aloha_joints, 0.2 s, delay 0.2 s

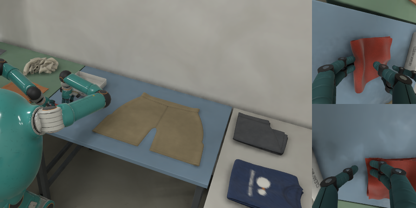R joints 93 41 -68 97 72 -84 -107, 517 -30 823, 14 7 -99, -99 -4 -15, 26, tips 0 -22 145, 12 21 146, -12 21 146. L joints 97 39 -83 130 49 -95 -70, 403 23 827, 47 -2 -88, 88 -5 47, 41, tips 0 30 145, 12 -28 146, -12 -28 146. Torso joints 418. Base. Camera -862 -976 2093, 77 22 -60, 34 -94 9
[1.690, 0.675, -1.441, 2.274, 0.853, -1.667, -1.221, 0.33, 0.000, 0.030, 0.145, 0.012, -0.028, 0.146, -0.012, -0.028, 0.146, 1.631, 0.710, -1.195, 1.687, 1.264, -1.466, -1.876, 0.21, 0.000, -0.022, 0.145, 0.012, 0.021, 0.146, -0.012, 0.021, 0.146, 0.418, 0.000, 0.000, 0.000]

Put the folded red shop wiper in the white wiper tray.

[1.693, 0.682, -1.439, 2.255, 0.853, -1.650, -1.240, 0.34, 0.000, 0.030, 0.145, 0.012, -0.029, 0.147, -0.012, -0.029, 0.147, 1.627, 0.709, -1.197, 1.686, 1.260, -1.462, -1.875, 0.23, 0.000, -0.023, 0.145, 0.012, 0.026, 0.147, -0.012, 0.021, 0.146, 0.418, 0.000, 0.000, 0.000]
